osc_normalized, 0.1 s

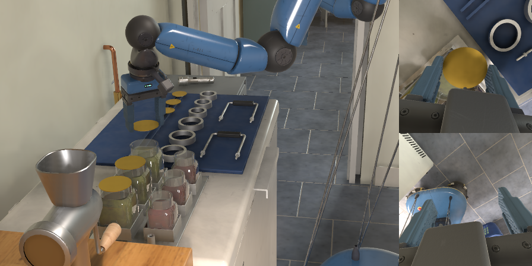R 506 -351 86, 0 0 -100, 0 -100 0, 94. L 377 578 143, 15 -7 -99, -43 -90 0, 65. Base. Camera -558 1522 677, 58 -71 -40, -79 -62 -5

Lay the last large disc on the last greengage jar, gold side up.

[0.000, 0.000, 0.000, 0.000, 0.000, 0.000, -1.00, -0.059, 0.077, 0.015, -0.003, -0.001, 0.034, -0.28, 0.000, 0.000, 0.000]
